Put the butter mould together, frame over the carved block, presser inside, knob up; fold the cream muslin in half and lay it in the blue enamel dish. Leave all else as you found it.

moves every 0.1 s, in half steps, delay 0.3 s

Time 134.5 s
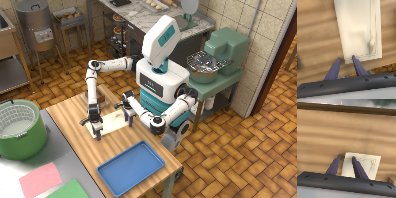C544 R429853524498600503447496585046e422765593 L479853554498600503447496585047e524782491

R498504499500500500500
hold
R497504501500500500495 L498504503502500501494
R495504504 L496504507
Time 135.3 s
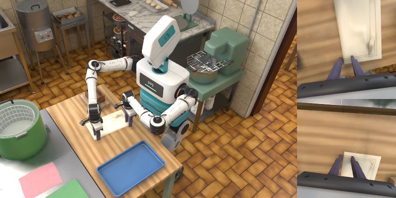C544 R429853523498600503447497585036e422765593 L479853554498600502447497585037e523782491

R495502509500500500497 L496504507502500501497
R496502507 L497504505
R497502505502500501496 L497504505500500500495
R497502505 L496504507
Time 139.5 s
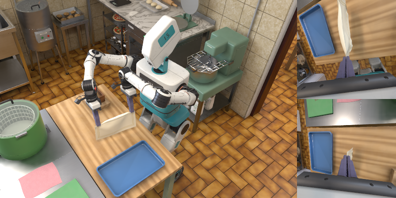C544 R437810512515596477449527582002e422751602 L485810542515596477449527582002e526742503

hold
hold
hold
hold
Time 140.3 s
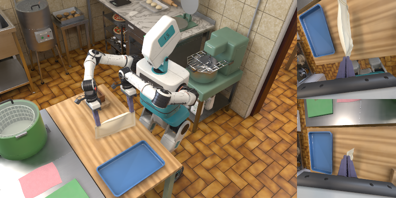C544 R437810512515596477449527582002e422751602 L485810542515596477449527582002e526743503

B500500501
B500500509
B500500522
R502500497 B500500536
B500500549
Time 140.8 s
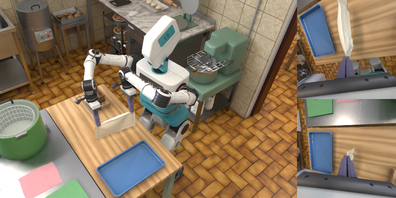C544 R437810512515596477449527582002e422751602 L486810542515596477449527582002e526743503

L503500499 B500500559
L503500499 B500500567
R501500498 B500500571
B500500573
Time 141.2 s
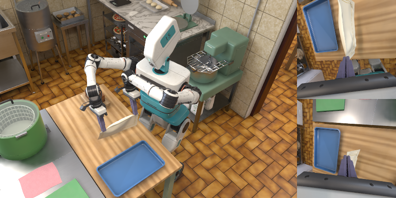C544 R449810500518596479440527575002e422751590 L493810536517596479440527575002e536743502

L500500500498498499500 B500500571
B500500566
L500500500 B500500558
R499500502498500499500 B500500548
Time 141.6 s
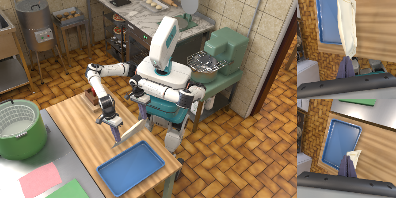C544 R472810482522596484425527560002e427751566 L508810527521596483425527560002e557743503

B500500535
B500500521
R497498501 L497500501
L497500501500502500500
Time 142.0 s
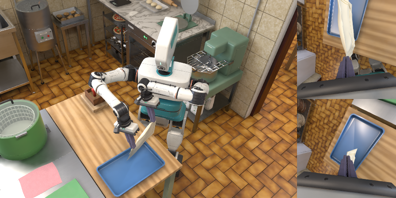C544 R493810473524596487416527547002e435751546 L521810523524596487416528546002e574742508

R497500501
hold
hold
R500500500
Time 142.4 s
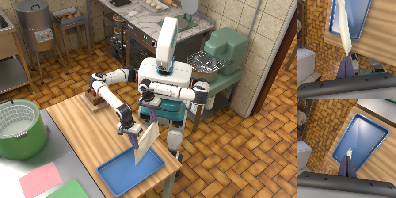C544 R495810472525596487415528545002e437751543 L522810523525596487415528545002e577742509

hold
hold
hold
hold
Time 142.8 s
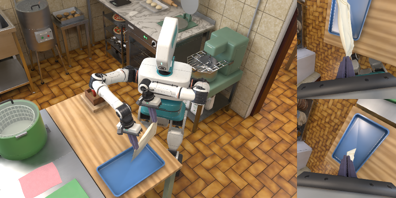C544 R495810472525596487415528545002e436751543 L522810523525596487415528545002e577742509

hold
hold
hold
hold
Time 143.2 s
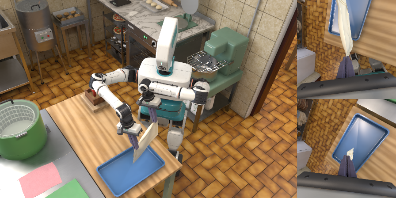C544 R495810472525596487415528545002e436751543 L522810523525596487415528545002e577742509

hold
R472500492500508500500 L485500482500508500500e491492506
R439502484498518499500 L467502461498518499500e480488514
R412502479498526499500 L454502446498526499500e472498511
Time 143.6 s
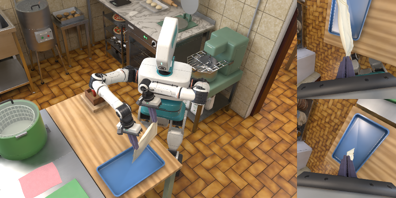C544 R495810472525596487415528545002e436751543 L522810523525596487415528545002e577742509

R401502477498532499500 L446504439498530499500e466512505
R397502472498532499500 L445504433498532499500
R397504472498532499500 L445504433497532498500
R404510476498530499500 L449508438496530500500
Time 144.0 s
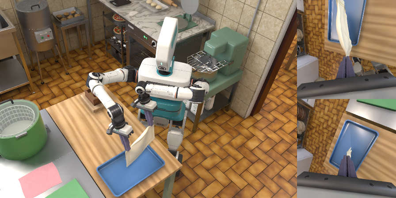C544 R481810469523596483423529557002e432752546 L514810514523596483423529557002e573741511

R418520480498526499500 L455518447497526501500
R453538485498516499500 L474538465497516501500
R486552489 L494554482
R511558481 L511558481500502500500e512520484
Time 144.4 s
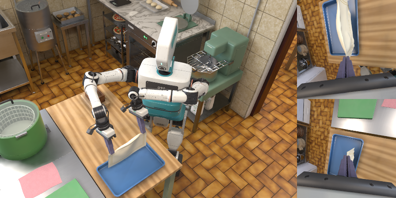C544 R460812464520595477438531572002e426755550 L503812500520595477438531572002e565746512

R526554469 L523554470
R534552460 L531552461
R536548456 L536548456
R534548455 L537548455
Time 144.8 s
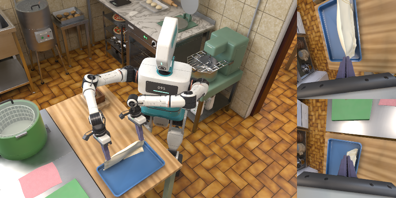C544 R458823460519595476442531575002e424759550 L503823495519595475442531575002e564752510

R534548455 L534548455
R534550455 L533550457
R533548457 L532550459
R529548464 L529548464
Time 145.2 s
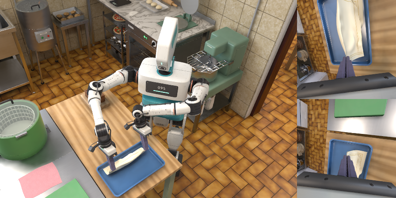C544 R465834450519595476442531575002e432765540 L510834485519595476442531575002e571757505

R522546471 L523544470
R517540475 L518542478
R514534481 L513534482
R509520489 L509520489
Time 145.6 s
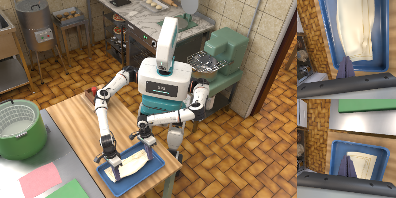C544 R472845442519595476442531575002e443773532 L517845477519595476442531575002e576763501

hold
hold
hold
hold
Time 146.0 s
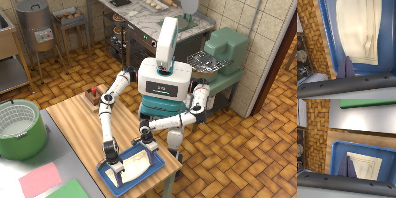C544 R474851439519595476442531575002e450778529 L520851473519595476442531575002e578767500

R500500500
R500500500500500500508 L500500500500500500510
R500498500 L500498500500500500508
R500496500500500500518 L500496500500500500518
R500494500 L500494500
R499484502 L499484502
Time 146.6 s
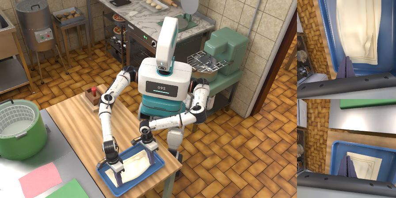C544 R474850439519595475442531575002e450778529 L519851474519595476442531575002e578767500

R497466505 L495466504
R492448509500500500503 L492448509500500500504
R489436514 L489438514
R483432525502500501514 L483432525502500501513
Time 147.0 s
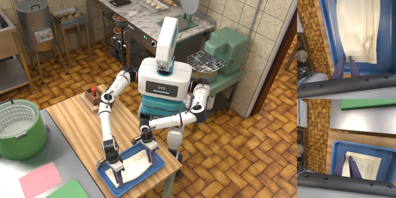C544 R474848439519595476442531575020e449777529 L519848474519595476442531575020e579766500

R474430535503500502500 L474430535503500502500
R466430545505500503514 L467430543503500502514e480462518
R462430547505500503500 L462430547503500502500e475462522
R464432548505500503513e470454533 L462430547505500503513e473466521
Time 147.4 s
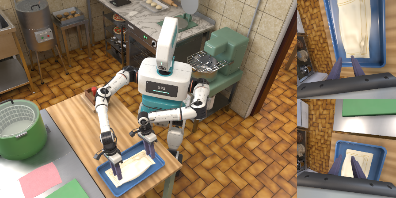C544 R471834443518595476441530575037e444769532 L516834478518595476441530575037e578761501

R465432546505500503500 L465432546505500503500
R469440539505500503506 L469442539503500502506
R477458530 L477458530503500502500
R487476518 L488476516
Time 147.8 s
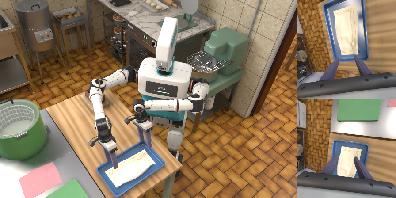C544 R463819453516596479441527576064e436759540 L508819488516597479441526576064e573753506

R494490506 L494490506
hold
hold
hold
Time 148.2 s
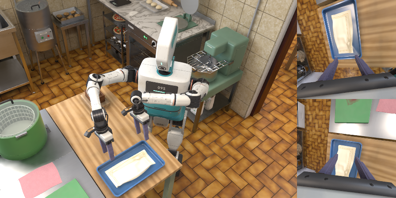C544 R459810459515597480441525577070e432754545 L504810494515597481441524577070e569749509

hold
hold
hold
hold
